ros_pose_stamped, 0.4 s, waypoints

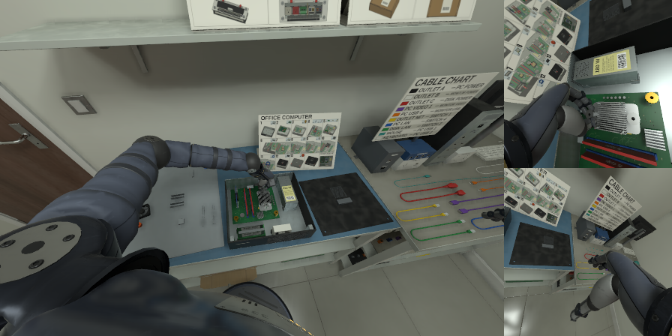R 410 -410 374, 0 0 -100, 100 0 0, 96, tips 15 -12 123, 21 106 124, 4 106 125, -13 107 122, -28 104 102. L 550 142 63, -18 10 -98, -86 46 21, 10, tips 17 -34 124, 23 -60 124, 6 -59 125, -10 -41 58, -21 -40 52. Base. Camera 122 28 727, 60 24 -76, 37 -93 0
right_pose: {position: {x: 0.4098, y: -0.4096, z: 0.3739}, orientation: {x: -0.707, y: -0.707, z: 0.000, w: 0.000}}
right_gripper: {position: 0.0960}
right_thumb: {thumb_x: 0.0150, thumb_y: -0.0120, thumb_z: 0.1231}
right_index: {index_x: 0.0211, index_y: 0.1056, index_z: 0.1242}
right_middle: {middle_x: 0.0040, middle_y: 0.1063, middle_z: 0.1253}
right_ring: {ring_x: -0.0125, ring_y: 0.1067, ring_z: 0.1216}
right_little: {little_x: -0.0282, little_y: 0.1044, little_z: 0.1022}
left_pose: {position: {x: 0.5502, y: 0.1421, z: 0.0632}, orientation: {x: 0.511, y: -0.853, z: -0.092, w: 0.051}}
left_gripper: {position: 0.0104}
left_thumb: {thumb_x: 0.0171, thumb_y: -0.0339, thumb_z: 0.1240}
left_index: {index_x: 0.0233, index_y: -0.0595, index_z: 0.1242}
left_middle: {middle_x: 0.0061, middle_y: -0.0592, middle_z: 0.1246}
left_ring: {ring_x: -0.0098, ring_y: -0.0412, ring_z: 0.0575}
left_little: {little_x: -0.0214, little_y: -0.0400, little_z: 0.0524}
base: {forward: 0.0000, left: 0.0000, turn_left: 0.000}

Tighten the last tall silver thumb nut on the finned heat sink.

right_pose: {position: {x: 0.4099, y: -0.4097, z: 0.3739}, orientation: {x: -0.707, y: -0.707, z: 0.000, w: 0.000}}
left_pose: {position: {x: 0.5522, y: 0.1416, z: 0.0640}, orientation: {x: 0.270, y: -0.958, z: -0.094, w: 0.024}}
left_gripper: {position: 0.0000}
left_thumb: {thumb_x: 0.0143, thumb_y: -0.0538, thumb_z: 0.1159}
left_index: {index_x: 0.0223, index_y: -0.0535, index_z: 0.1222}
left_middle: {middle_x: 0.0061, middle_y: -0.0506, middle_z: 0.1206}
left_ring: {ring_x: -0.0107, ring_y: -0.0426, ring_z: 0.0558}
left_little: {little_x: -0.0216, little_y: -0.0416, little_z: 0.0507}
